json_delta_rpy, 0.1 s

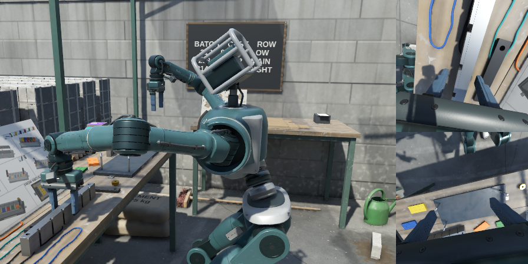R 399 -267 283, 0 0 -100, 1 100 0, 110. L 516 338 41, -1 -1 -100, 100 4 -1, 54. Base. Camera -19 1130 475, 15 -97 -21, -99 -16 2

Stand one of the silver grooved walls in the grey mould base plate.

{"left": {"grip": 0.13}}
